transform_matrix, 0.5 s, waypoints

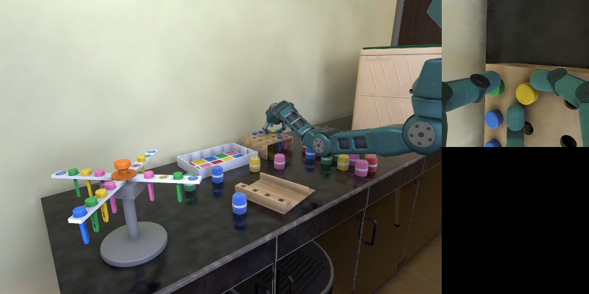R 838 -63 96, 58 -25 -78, -71 31 -63, 35, tips 0 -25 152, 22 13 152, -22 13 152. Base. Camera -303 754 475, 86 -40 -32, -43 -90 -4
matrix: -0.399 -0.712 0.577 0.838 -0.917 0.311 -0.251 -0.063 -0.001 -0.629 -0.777 0.096; gripper: 0.035; thumb: 0.000 -0.025 0.152; index: 0.022 0.013 0.152; middle: -0.022 0.013 0.152
base: 0.000 0.000 0.000

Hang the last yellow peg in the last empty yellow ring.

matrix: -0.399 -0.710 0.580 0.838 -0.917 0.310 -0.251 -0.063 -0.001 -0.632 -0.775 0.093; gripper: 0.022; thumb: 0.000 -0.017 0.152; index: 0.015 0.009 0.152; middle: -0.016 0.009 0.152
